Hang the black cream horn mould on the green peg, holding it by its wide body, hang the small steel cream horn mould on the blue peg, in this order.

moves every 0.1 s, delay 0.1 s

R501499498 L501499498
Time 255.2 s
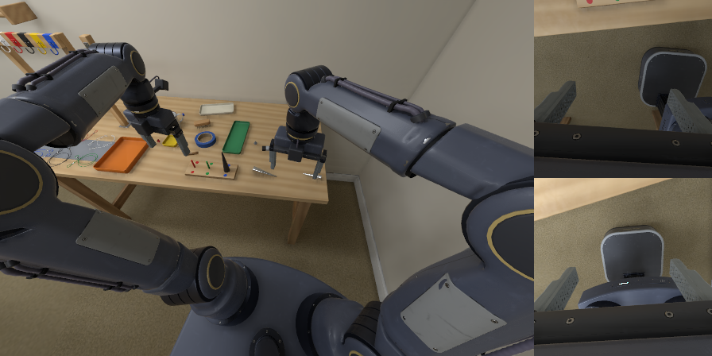C552 R522598330500600500595500470110e560532262 L429594349500600500595499470110e433533271

L502503500502500500500
L504508504504501499460
L509518509508501497460
L514530515513502496460
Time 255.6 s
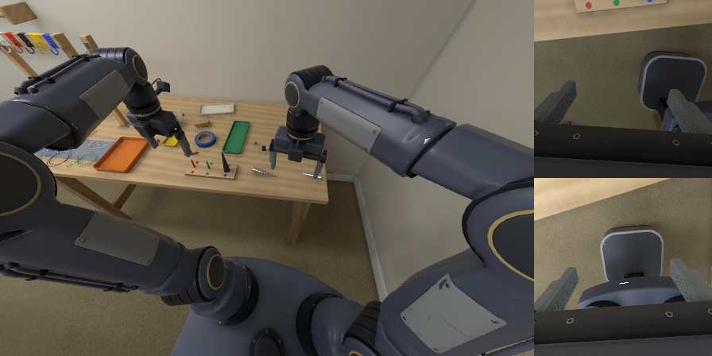C552 R522598329500600500595500470110e561532262 L431598351503600506595499469096e433533270

L517537518517502495464
L518541520518502494500
L519541520518502494500
R500500499 L520540521519503493500
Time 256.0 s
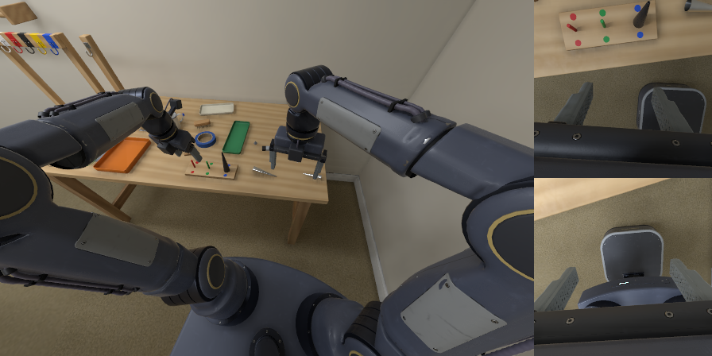C552 R522598330500600500595500470110e561532262 L438615360511595529594500466060e434533269

L520540521519503493500
L520540521519503493500
L517535517516502494500
L511525512512501496500
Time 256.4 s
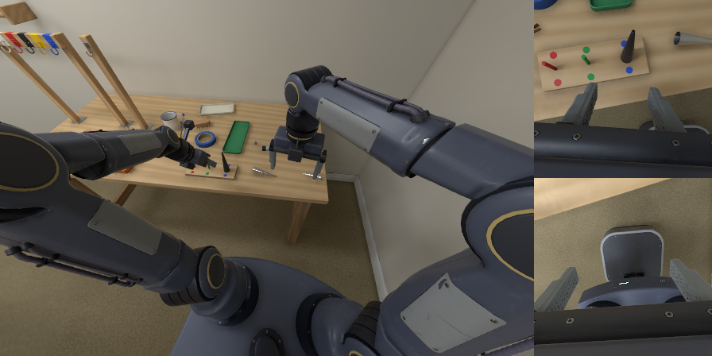C552 R522598330500600500595500470110e560532262 L447633369522582553592499462060e433534278

L509519509510501497500
L507515507508501497500
L505511505506500498500
R501499499 L503507503504500499500
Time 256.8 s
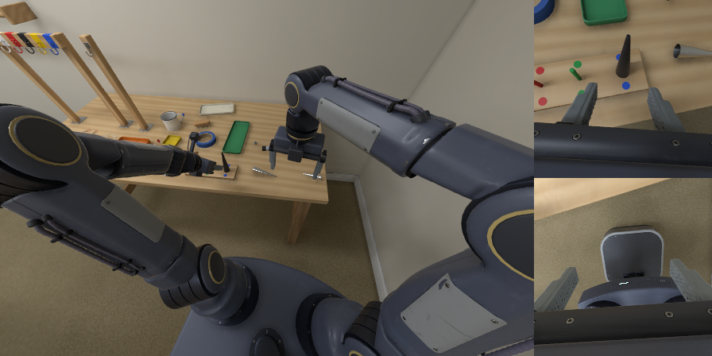C552 R522598329500600500595500470110e560532262 L449639372525576560592500461060e431536285

L503504501
L502501501
L501500500501500500500
hold
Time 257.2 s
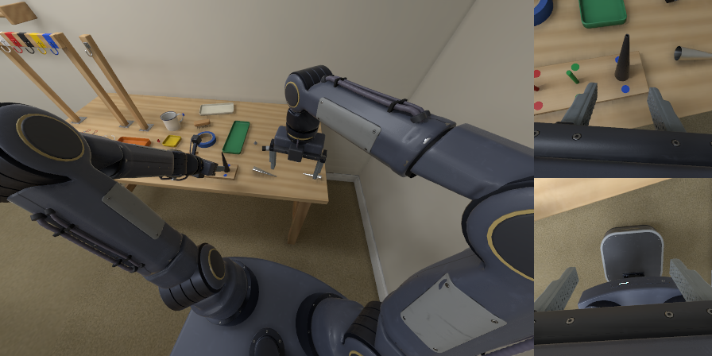C552 R522598330500600500595500470110e560532262 L449641373526575562592500461060e430537287

hold
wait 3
L502498498
hold
hold
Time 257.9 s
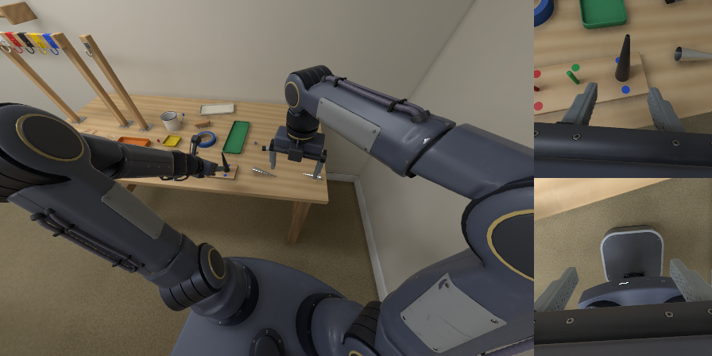C552 R522598330500600500595500470110e560532262 L450640373526574562592500461060e430536286

L501500500
L503506505
L505512510
L506517514e483515523
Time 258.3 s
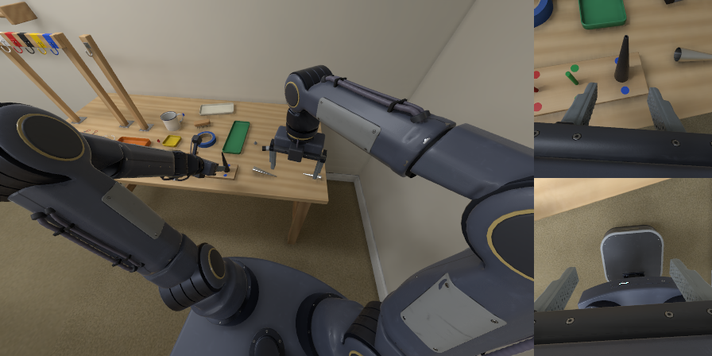C552 R522598330500600500595500470110e560532262 L451643375526574562592500461060e428538290

L507519516e483518526
L507521517e495516530
L509522519e509513535
L509521519e517511535
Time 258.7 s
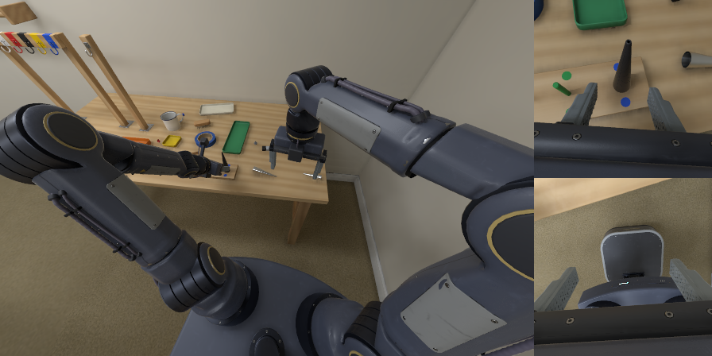C552 R522598330500600500595500470110e561532262 L454651382526575561592500461060e426545303

L508519517501500500500e519510532
L505514512e515508524
L503508507e510505514
L501503502500500500500e506502507
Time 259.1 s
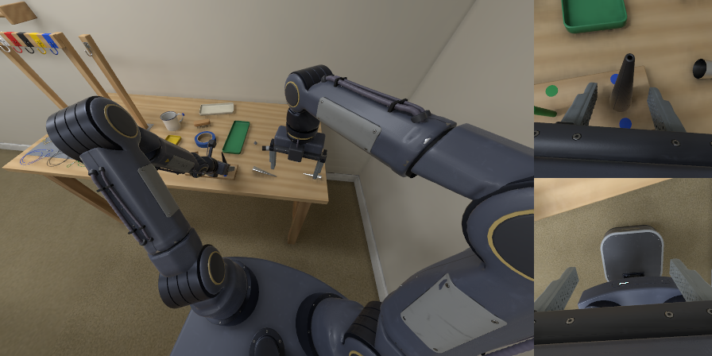C552 R522598329500600500595500470110e560532262 L456659388526574562592500461060e432548313

L501500500e503501503
Le500500501
L501499499500500500460
L500499499500500500460
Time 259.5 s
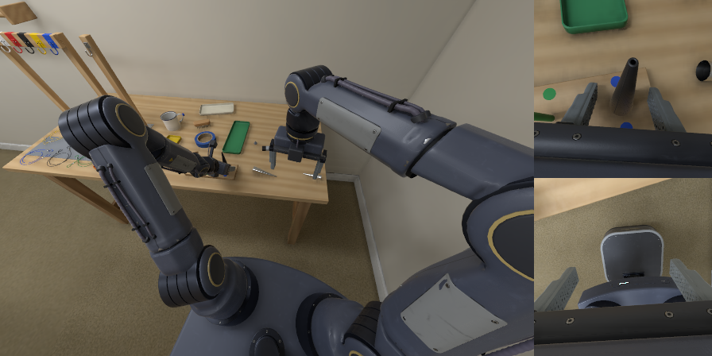C552 R522598329500600500595500470110e560532262 L456660389526574562592500461060e433548314

L500499499500500500460
L501499499500500500460
L501499499500500500460
hold
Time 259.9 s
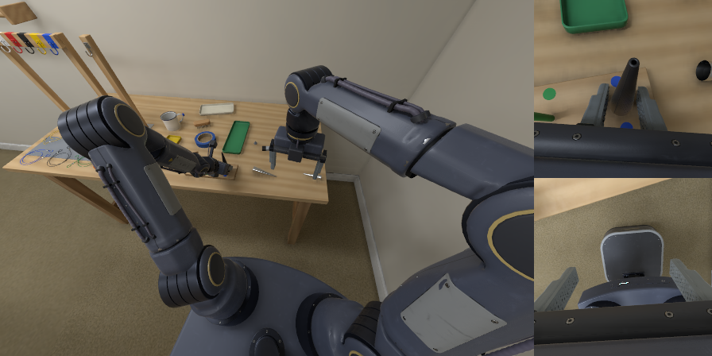C552 R522598329500600500595500470110e560532262 L457660389526574562592500461026e432549314

hold
hold
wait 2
L500491499e502496494
L500483499e501492488
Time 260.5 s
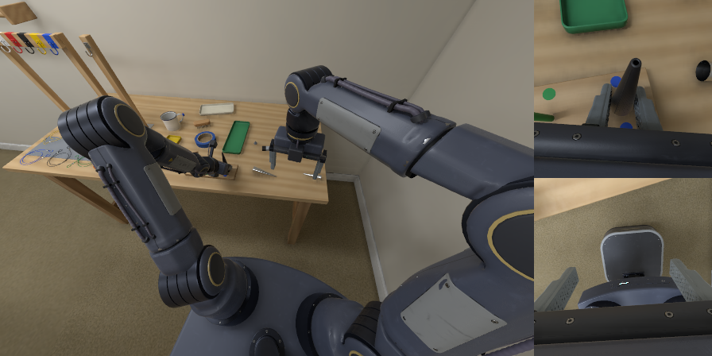C552 R522598329500600500595500470110e561532262 L456659389526574562592500461026e433548313

L501476498e494491482
L501474498e492491480
L500473500e499490482
L501475500
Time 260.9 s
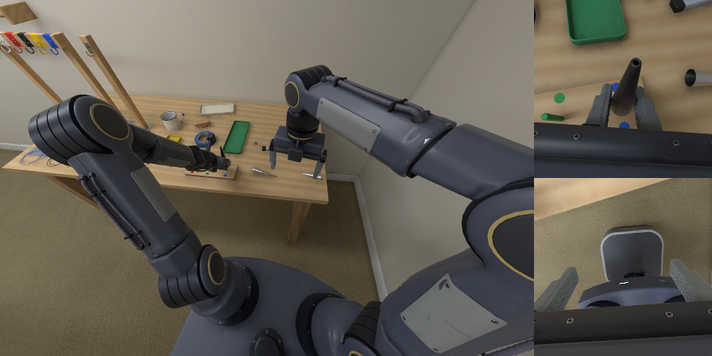C552 R522598329500600500595500470110e561532262 L456647389526574562592500461026e431543305

L501482499
L501488498
L500494499
hold
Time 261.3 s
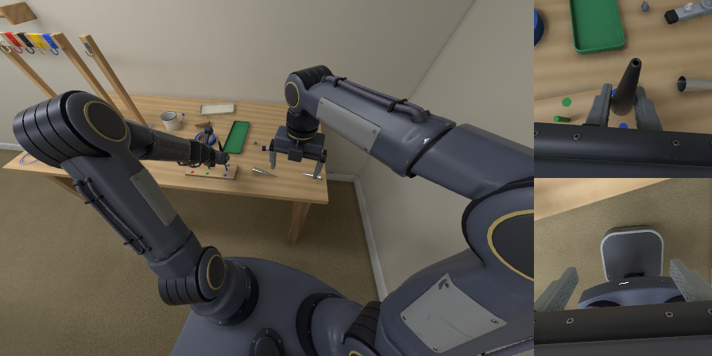C552 R522598329500600500595500470110e560532262 L456643389526574562592500461026e435540302

hold
L492500499
L481500501
L470500502
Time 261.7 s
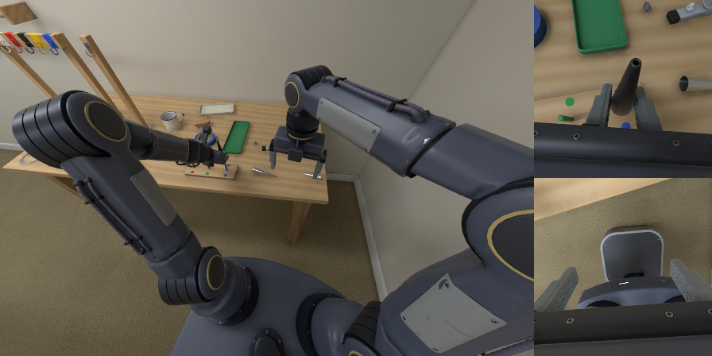C552 R522598329500600500595500470110e560532262 L452643389526574562592500461026e434541302

L465500503
L465500503
L470502503
L479507502
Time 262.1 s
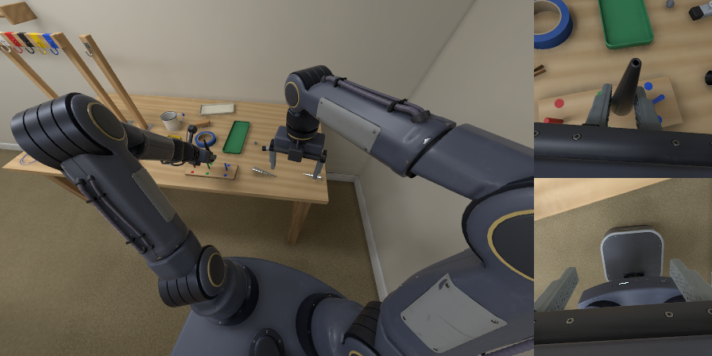C552 R522598329500600500595500470110e561532262 L437644391526574561592500461026e432542303

L488513500
L495519499
L499522499
L500523499
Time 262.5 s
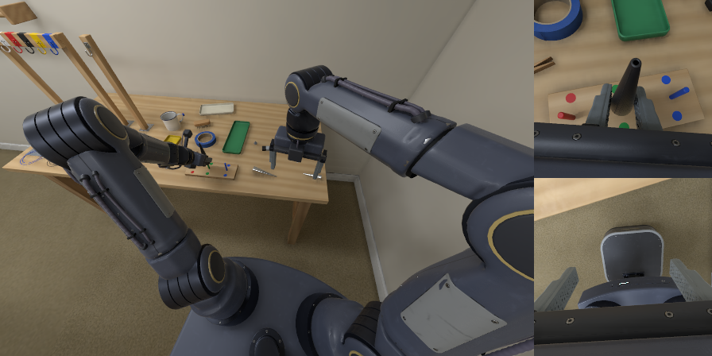C552 R522598329500600500595500470110e561532262 L435652392526574561592500461026e428546308

L501521499
L501516499
L501510499
L501504499
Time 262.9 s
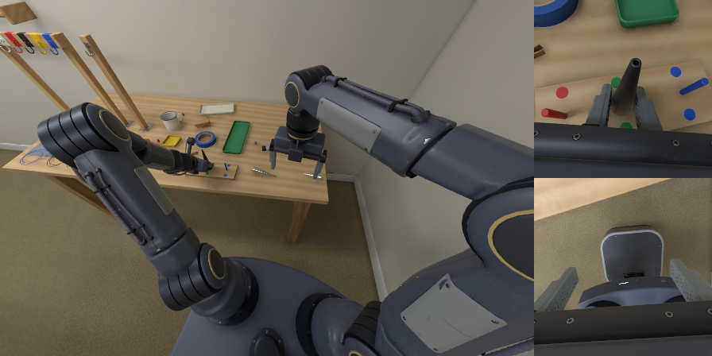C552 R522598329500600500595500470110e561532262 L435659392526574562592500461026e425551311

L500501498
hold
hold
L501499499500500500529
hold
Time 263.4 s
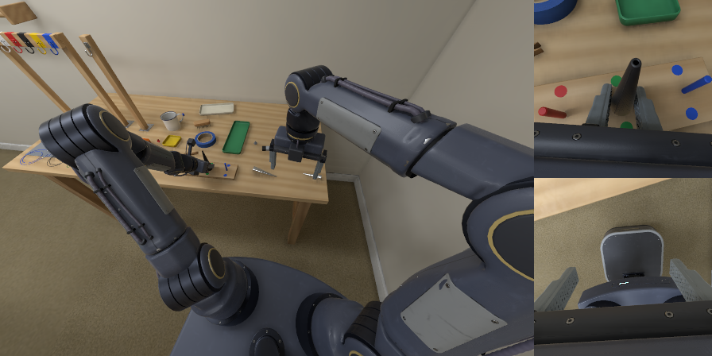C552 R522598329500600500595500470110e561532262 L435660392526574562592500461026e424551311

hold
hold
hold
hold
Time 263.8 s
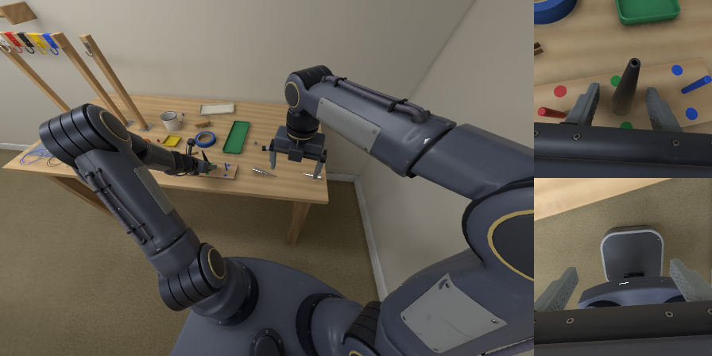C552 R522598329500600500595500470110e561532262 L435660392526574562592500461055e424551311

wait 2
L498489493
L495478485
L493467478
L494464477499499501500
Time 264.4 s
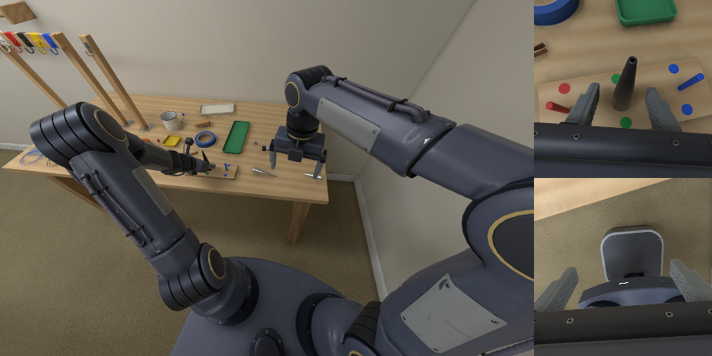C552 R522598329500600500595500470110e561532261 L433654388526574562592500461055e427545304

L502463481496496502500
L510465485494493503500
L516472491493492503500
L519477496492491502500
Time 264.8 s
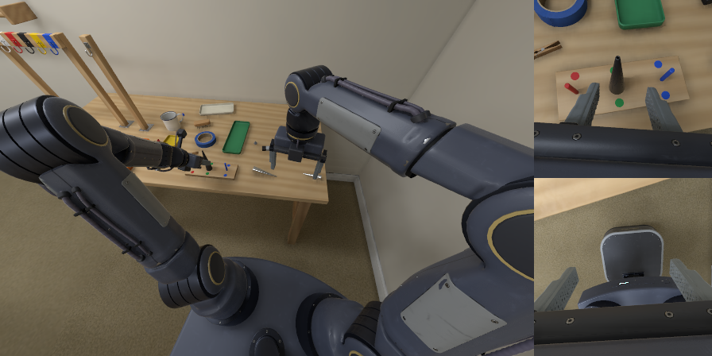C552 R522598330500600500595500470110e560532262 L436638380519579558595501469055e434536291

L520482500491491502500
L523481500490490502500
L526479499489489502500
L528478499488488502500
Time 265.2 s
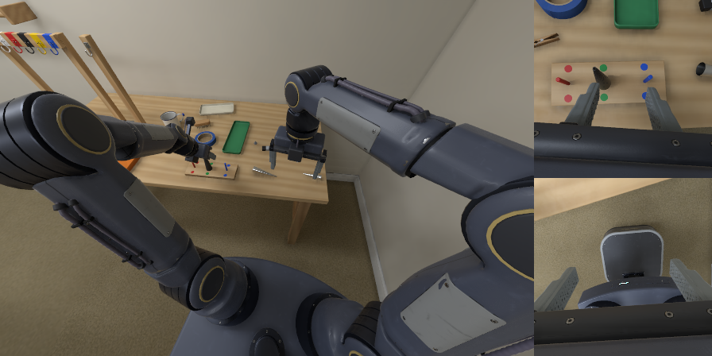C552 R522598330500600500595500470110e560532262 L444631380510586549598500481055e442533288

L530478499487486502500
L533479499487485501500e531498509
L535481499486485500500
L534484498486486500500
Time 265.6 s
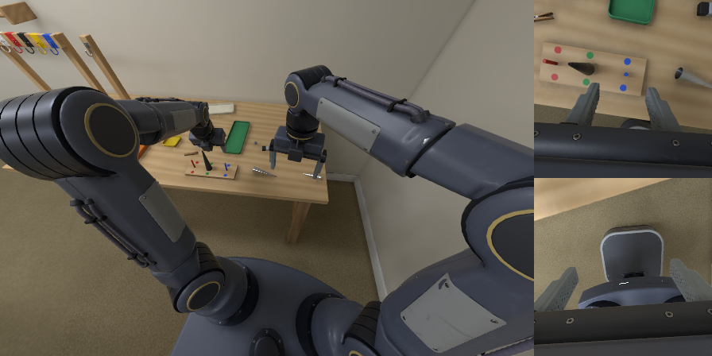C552 R522598330500600500595500470110e560532262 L458621380499595531600500503055e454532291

L535487498486486499500
L535490498487487498500
L535492498487486497500
L535494498486486496500
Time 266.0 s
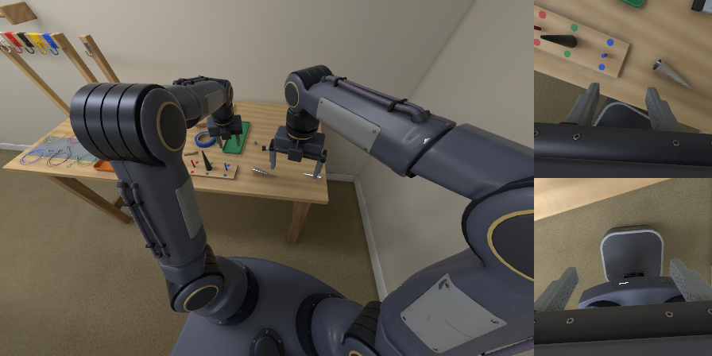C552 R522598329500600500595500470110e560532262 L471617379497599513598501521055e467535299

L535497498487486495500
L535500498487487495500
L535502499487487494500
L536505499488486493500
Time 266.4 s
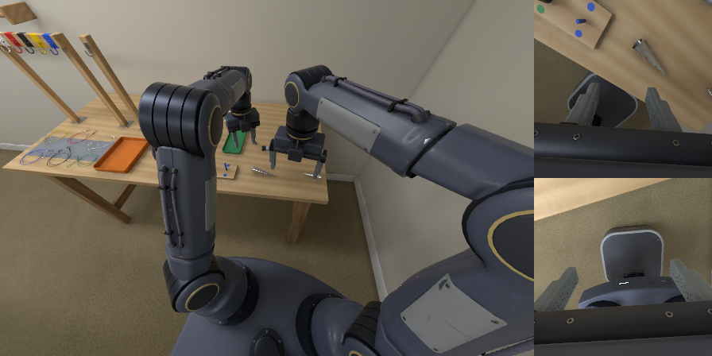C552 R522598329500600500595500470110e560532262 L486616379502600493592501540055e476541309

L536508499489486493500
L537510499488486492500
L537512500488486491500
L537515500489486491500
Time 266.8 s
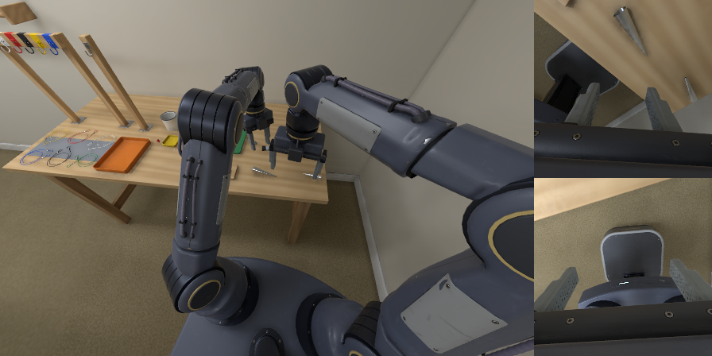C552 R521598329500600500595500470110e560532261 L501620379516596477582500558055e481548317

L538517500490486491500
L537519500491486490500
L538523501491486489500e508518515
L537526501492486489500e508518515
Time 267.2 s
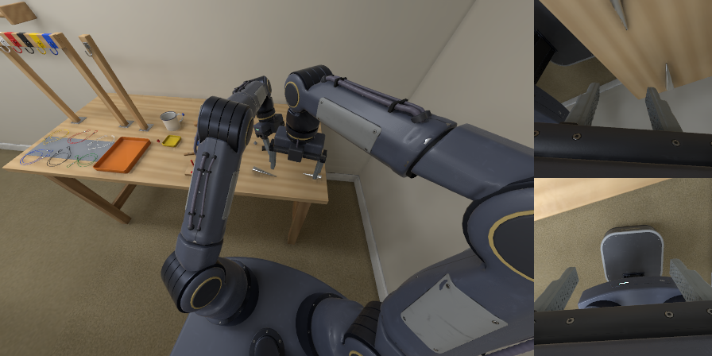C552 R521598329500600500595500470110e560532261 L517628379534589468568500573055e484556324

L538528501492486488500e507519515
L536528502493486488500
L536528503494487488500
L533526503495488489500
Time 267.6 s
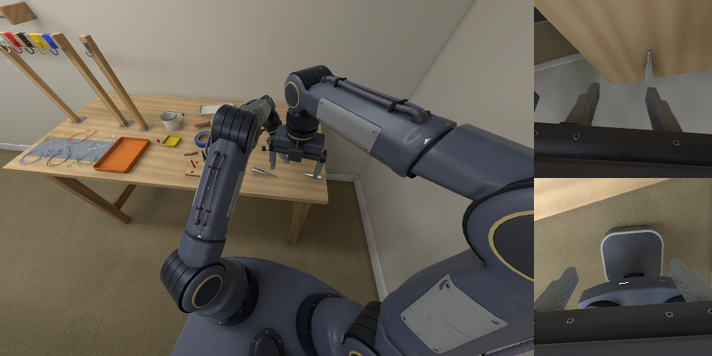C552 R521598329500600500595500470110e560532261 L533640380554577467552500586055e486564330

L527522502496489491500
L520517501497491493500
L512510500499495495500
L506504500500498497500
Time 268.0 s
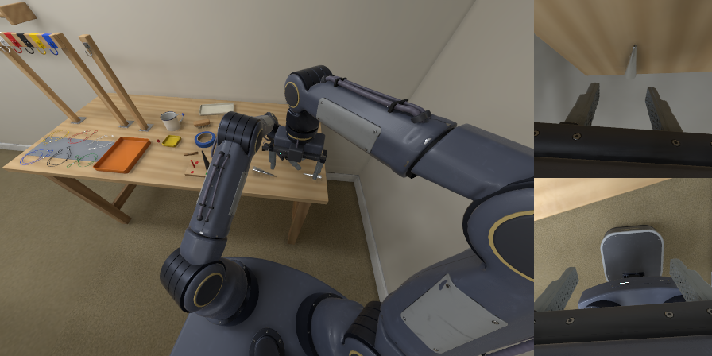C552 R521598329500600500595500470110e560532261 L544649381568567471539500592055e487569333

hold
hold
hold
hold
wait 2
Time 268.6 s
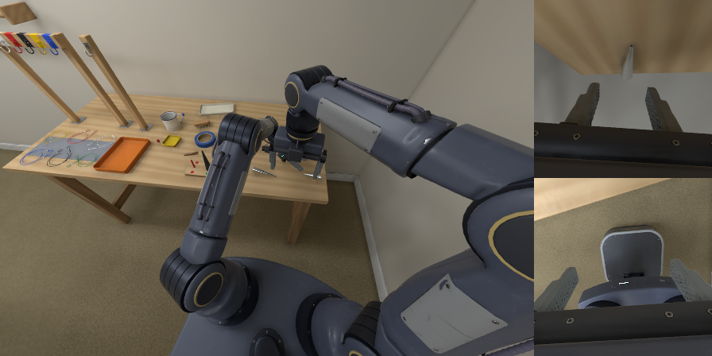C552 R521598329500600500595500470110e560532261 L545650381569567471538500592055e487569334

L499500499
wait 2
L500499499
L501499499
L508504498
L517511496
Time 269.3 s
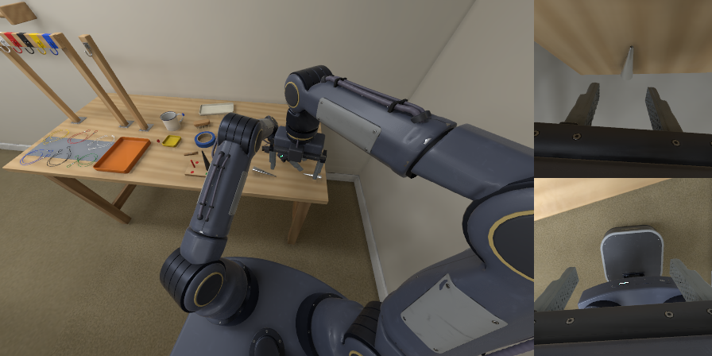C552 R521598329500600500595500470110e560532261 L545650382569567472538500592055e487570334

L525517494
L528520493e509516506
L528521491e503516508
L524520491500499499500e499515509
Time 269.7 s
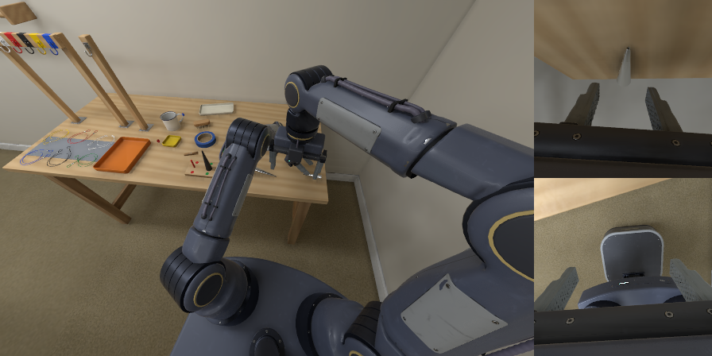C552 R521598329500600500595500470110e560532261 L556659379569567471539500592055e491575336

L519517492e499514508
L513512494e500511506
L507506496
hold
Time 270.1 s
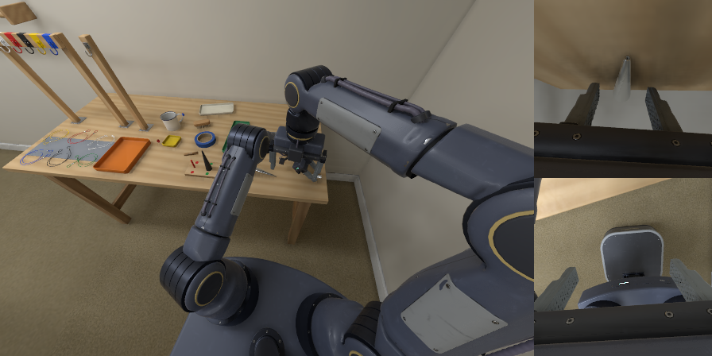C552 R521598329500600500595500470110e560532261 L563664376570566471538500592055e491579338

L500499499
L500499500500500500460
L500499500500500500460
L500499499500500500460
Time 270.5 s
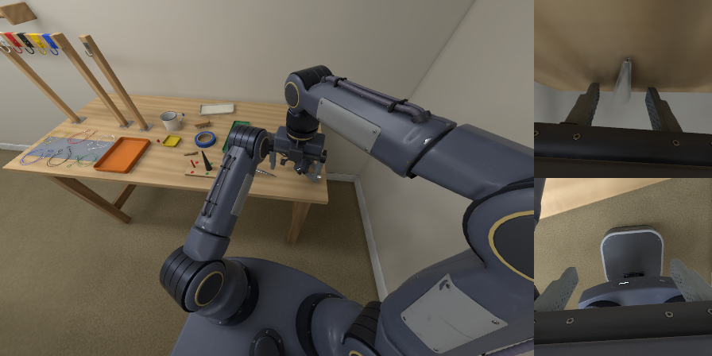C552 R521598329500600500595500470110e560532261 L563665376570566471538500592055e491580338

hold
L500499499500500500460
L499499499500500500464
hold
